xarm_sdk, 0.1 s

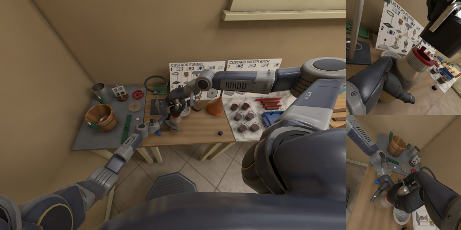R 474 -117 258, 0 0 -100, 54 84 0, 58, tips 16 11 125, 20 84 126, 4 83 125, -13 73 122, -28 76 109. L 471 -131 93, -29 -89 -34, -95 30 0, 96, tips 15 12 123, 21 -106 124, 4 -106 126, -13 -107 121, -28 -103 103. Base. Head -13 57. Camera 103 -17 766, 53 -12 -84, -22 -98 0
right.set_servo_cartesian([473.6, -117.4, 257.7, -179.9, 0.0, 147.1])
right.set_gripper_position(513)
right.move_thumb(15.8, 10.8, 124.5)
right.move_index(20.0, 84.4, 125.6)
right.move_middle(4.2, 83.1, 125.2)
right.move_ring(-12.7, 72.9, 122.0)
right.move_little(-27.7, 75.7, 109.3)
left.set_servo_cartesian([471.4, -130.7, 93.2, 179.2, -70.0, -106.9])
left.set_gripper_position(850)
left.move_thumb(14.7, 12.4, 122.6)
left.move_index(21.1, -106.1, 124.1)
left.move_middle(4.0, -106.2, 125.6)
left.move_ring(-12.6, -107.0, 121.4)
left.move_little(-27.5, -102.7, 103.1)
base.move(0.0, 0.0, 0.0)
head.move(-12.7, 56.8)

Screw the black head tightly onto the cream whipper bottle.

right.set_servo_cartesian([474.2, -117.1, 248.0, -180.0, 0.3, 145.7])
right.set_gripper_position(382)
right.move_thumb(20.5, 66.8, 102.5)
right.move_index(19.9, 48.8, 117.2)
right.move_middle(5.7, 63.0, 120.2)
right.move_ring(-12.5, 71.7, 121.9)
right.move_little(-27.7, 75.6, 109.3)
left.set_servo_cartesian([471.0, -130.8, 93.4, 179.3, -70.0, -107.0])
left.move_thumb(14.7, 12.5, 122.5)
left.move_index(20.9, -105.5, 123.7)
left.move_middle(4.4, -106.2, 125.8)
left.move_ring(-12.5, -106.5, 121.3)
left.move_little(-27.7, -104.3, 102.8)
base.move(-0.1, 0.1, 0.0)
head.move(-12.7, 56.6)
